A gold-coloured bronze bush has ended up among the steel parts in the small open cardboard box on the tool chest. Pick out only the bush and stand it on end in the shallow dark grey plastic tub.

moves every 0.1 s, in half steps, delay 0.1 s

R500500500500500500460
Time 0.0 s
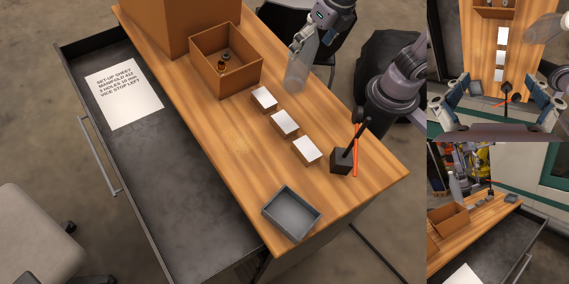C558 R555646411482598504583513555106

R485508513498502500460
R463520533498506502460
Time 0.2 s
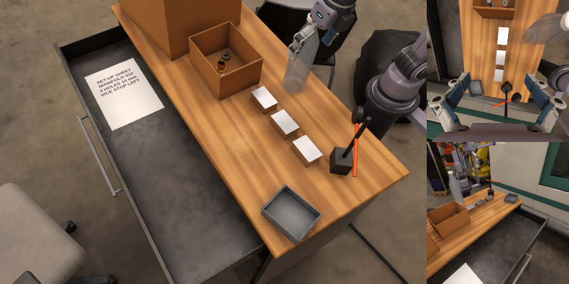C558 R555646411482598504583513555100

R448530548494514504460
R438536555491524509500
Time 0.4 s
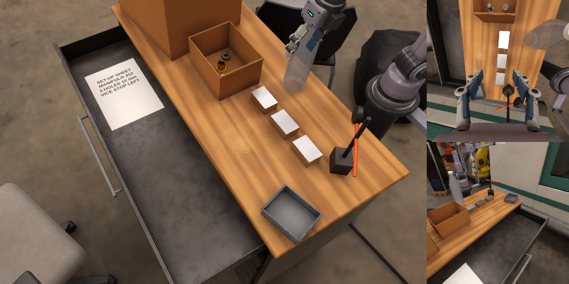C558 R550649415481598503584515552057

R440536555489530511500
R448532550489532511500
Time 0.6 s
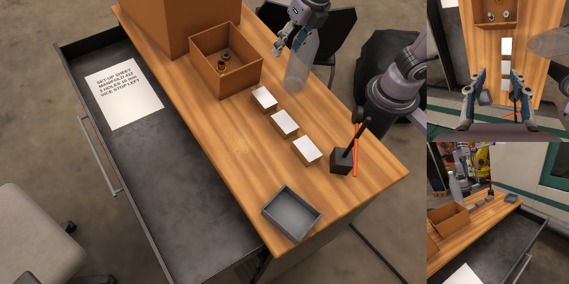C558 R543653421478597501589520542052

R452532548489534509500
R452532546489534507500
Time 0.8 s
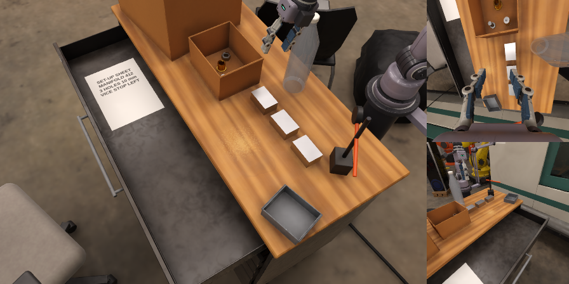C558 R538657427474597500592525530052

R454534548491536507500
R456534550490536505500
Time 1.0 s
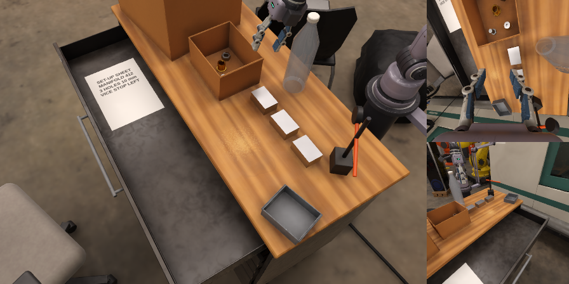C558 R532660432472596499595528516052

R456536550490536501500
R456538550492536499500
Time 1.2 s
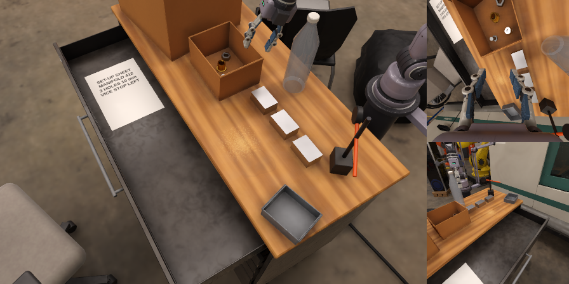C558 R528664437471596499596529502052

R458540548492534499500
R458540548490534499500
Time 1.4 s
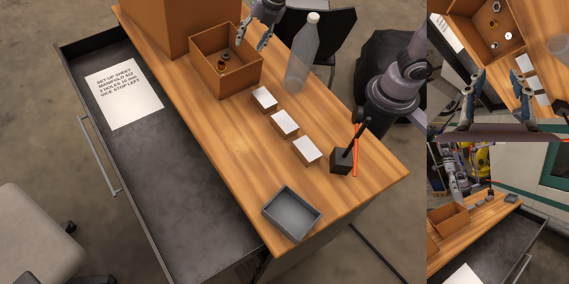C558 R523668443471596500595529488052

R460542547490536497500
R461542545490534495500
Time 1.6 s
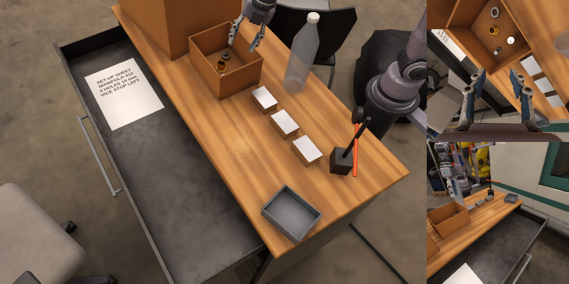C558 R518673448472596500593527475052

R463542543489532491500
R465544541487532487500
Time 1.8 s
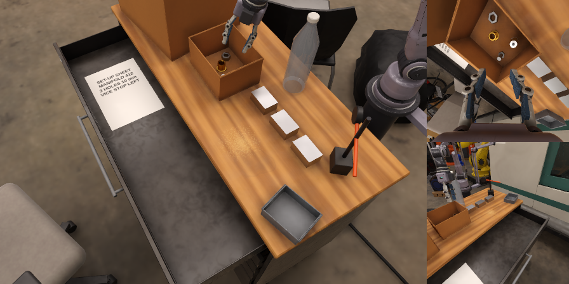C558 R514678453474597499590524462052

R469546539487532485500
R473550536489530483500
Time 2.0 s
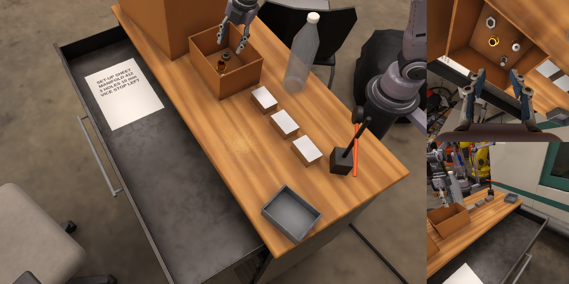C558 R510683457479598497585516450052

R477556536489526483500
R479564536489522485500
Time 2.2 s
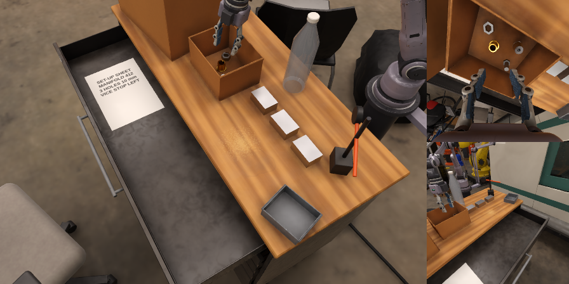C558 R508688461485599495580509441052

R482562531493516489500
R490552521498508494500
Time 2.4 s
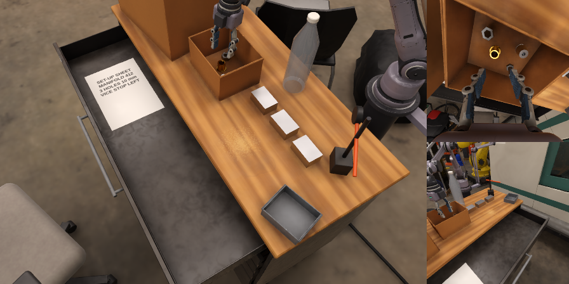C558 R505695465490599491575502434052

R495534512
R498514506
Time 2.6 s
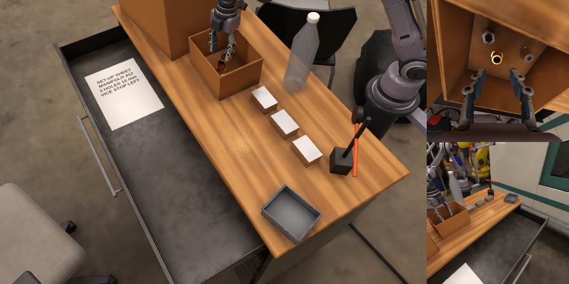C558 R505701467491599491574500433052

R500502502500500500500
hold
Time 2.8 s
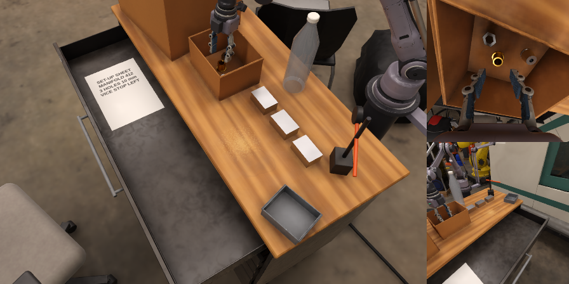C558 R504701468491599491574500433052

hold
R502514502
R507538509
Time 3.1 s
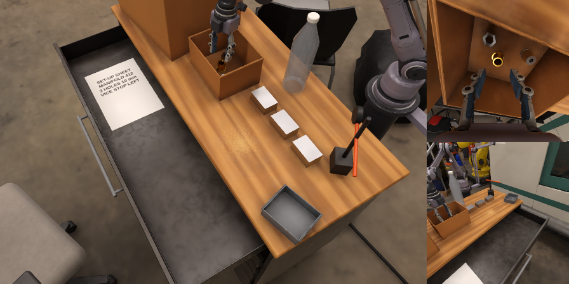C558 R505702468491599491574500433052

R507550509
R502550506
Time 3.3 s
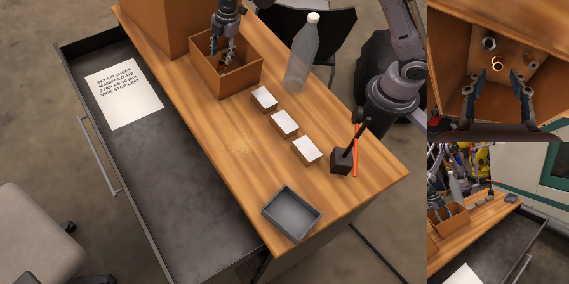C558 R505707469491599491574500433052

R500540502
R500530500
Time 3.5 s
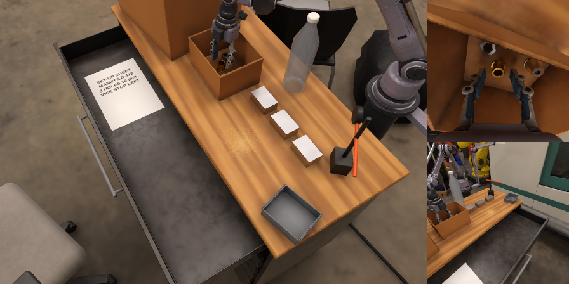C558 R505712469491599491574500433052

R500516500
R500506500
